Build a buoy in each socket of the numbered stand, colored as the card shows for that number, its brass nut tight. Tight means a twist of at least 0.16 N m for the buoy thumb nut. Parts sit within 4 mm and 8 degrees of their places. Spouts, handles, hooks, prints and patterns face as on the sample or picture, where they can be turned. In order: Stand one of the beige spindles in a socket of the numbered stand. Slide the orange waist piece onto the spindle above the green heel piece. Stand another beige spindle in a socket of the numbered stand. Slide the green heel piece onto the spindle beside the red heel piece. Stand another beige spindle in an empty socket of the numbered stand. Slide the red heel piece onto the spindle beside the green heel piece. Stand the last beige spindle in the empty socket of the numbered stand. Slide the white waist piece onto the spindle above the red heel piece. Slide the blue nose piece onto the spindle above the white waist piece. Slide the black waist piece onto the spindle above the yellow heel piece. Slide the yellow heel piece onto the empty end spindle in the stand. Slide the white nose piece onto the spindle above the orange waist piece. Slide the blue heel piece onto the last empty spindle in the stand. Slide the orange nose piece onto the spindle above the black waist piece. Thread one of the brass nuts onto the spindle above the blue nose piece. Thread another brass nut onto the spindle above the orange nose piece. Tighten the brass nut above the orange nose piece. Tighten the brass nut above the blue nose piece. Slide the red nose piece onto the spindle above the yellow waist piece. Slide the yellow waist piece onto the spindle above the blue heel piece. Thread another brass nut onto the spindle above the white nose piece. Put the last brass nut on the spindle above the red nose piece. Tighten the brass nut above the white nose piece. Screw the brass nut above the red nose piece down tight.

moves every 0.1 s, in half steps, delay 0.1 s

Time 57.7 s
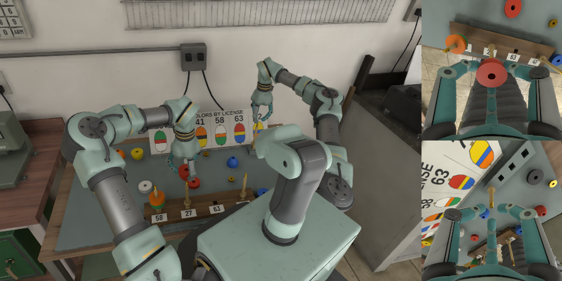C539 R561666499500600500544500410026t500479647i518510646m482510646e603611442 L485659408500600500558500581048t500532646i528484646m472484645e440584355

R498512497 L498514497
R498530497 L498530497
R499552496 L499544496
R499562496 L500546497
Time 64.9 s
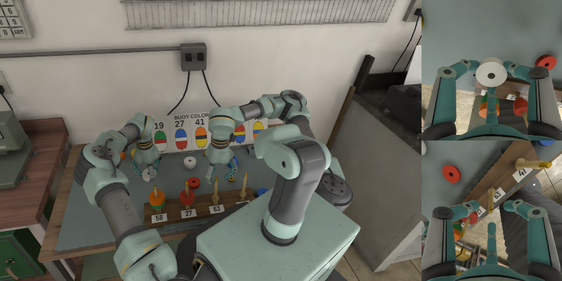C539 R512668414499600500544500410056t500463646i531518646m469518646e575615446 L448687431500600500557500582048t500531646i528484646m473484646e436610363

R531498586 L591420442
R536530601 L594426439t500481493i476514489m524514489
R538548603m499500500 L596430438m524513489
R535560600 L596436438
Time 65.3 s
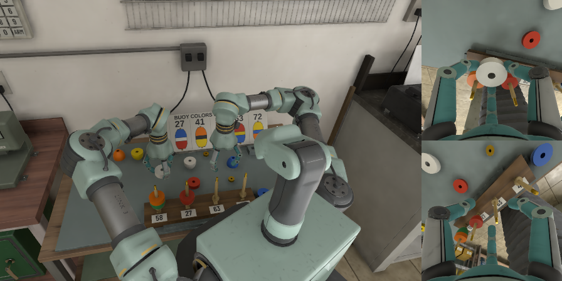C539 R517666428499600499544500410067t500458647i536521646m464521647e585613445 L464672421500600500557500582048t500532646i528484646m473484646e436596358

R536564597502500499500 L593446440
R533566596 L578466448e520466498
R535568595 L559486459
R532568595 L533502474
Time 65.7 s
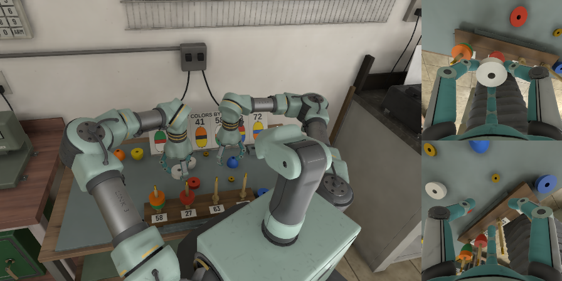C539 R524677446500600499544499410067t500458647i536521646m464521647e594619445 L480663411500600500557500582048t500532646i528484646m473484646e439588356

R534568594 L517510486
R532566592 L504508495
R531560586
R526548569
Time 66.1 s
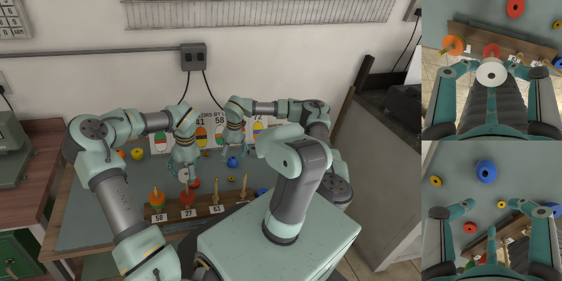C539 R529690464500600499544499410067t500458647i536521646m464521647e597625445 L485664408500600500557500582048t500532646i528484646m473484646e440587357

R519536552 L499498496
R512522531
R505512518
R502502506
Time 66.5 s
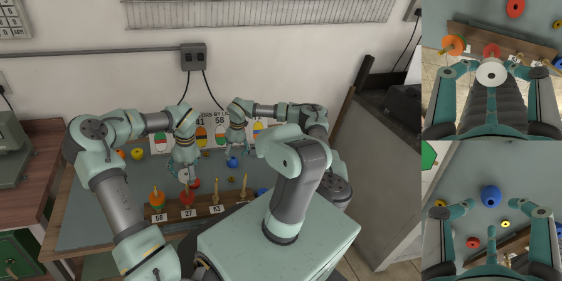C539 R534698475500600500544500410067t500458647i536521646m464521647e597628445 L485664408500600500557500582048t500532646i528484646m473484646e440587357

hold
hold
hold
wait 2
R500516497 L500514497
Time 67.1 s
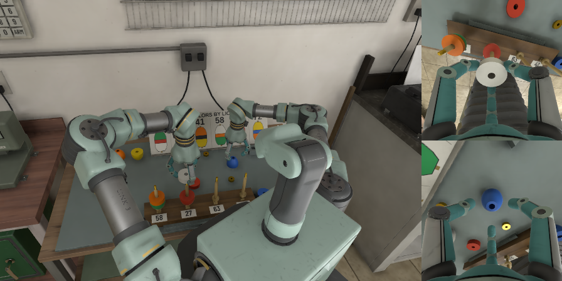C539 R534699476500600500544500410067t500458647i536521646m464521647e597629445 L485664408500600500557500582048t500532646i528484646m473484646e440587357

R500538497 L500532497
R499562496 L500544497
R499566496 L500546497
R499556496 L500560497
